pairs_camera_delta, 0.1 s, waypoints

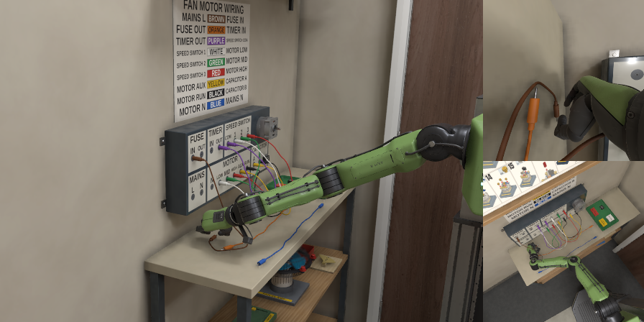R -86 229 1579, -4 44 89, -100 -8 0, 11, tips 18 28 106, 17 66 108, 6 44 74, -10 40 66. Base. Camera 647, 2 -97 -25

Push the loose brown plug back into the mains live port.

position x=+0 y=+21 z=+6 rotation rx=-0.7 ry=-0.4 rz=-0.4 grip=-1 thumb thumb_x=+0 thumb_y=+1 thumb_z=+0 index index_x=+0 index_y=+0 index_z=-1 middle middle_x=+0 middle_y=+0 middle_z=+0 ring ring_x=+0 ring_y=+0 ring_z=+0 | base forward=+0 left=+0 turn_left=+0.0
